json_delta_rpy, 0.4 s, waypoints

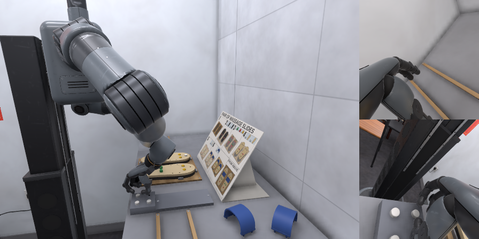R 194 -123 39, -2 3 -100, -79 62 3, 12, tips 17 27 107, 26 66 109, 6 44 75, -13 40 67. L 359 401 159, -1 0 -100, -47 -88 0, 96, tips 16 13 122, 29 -106 123, 6 -107 125, -13 -40 67. Base. Camera 174 -812 479, 26 94 -23, 96 -27 -3

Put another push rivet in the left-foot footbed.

{"right": {"position": {"x": -0.2, "y": 3.2, "z": -15.0}, "rotation": {"roll": 0.0, "pitch": 0.0, "yaw": -0.1}, "thumb": {"thumb_x": 0.0, "thumb_y": -0.2, "thumb_z": 0.0}, "index": {"index_x": 0.4, "index_y": 0.0, "index_z": 0.0}, "middle": {"middle_x": 0.0, "middle_y": 0.2, "middle_z": 0.2}, "ring": {"ring_x": -0.1, "ring_y": 0.6, "ring_z": 0.3}}, "left": {"position": {"x": -0.1, "y": 0.0, "z": 0.0}, "thumb": {"thumb_x": 0.1, "thumb_y": 0.1, "thumb_z": 0.3}, "index": {"index_x": 0.6, "index_y": -0.8, "index_z": 0.2}, "middle": {"middle_x": 0.0, "middle_y": -0.2, "middle_z": 0.0}, "ring": {"ring_x": -0.2, "ring_y": 0.0, "ring_z": 0.1}}}
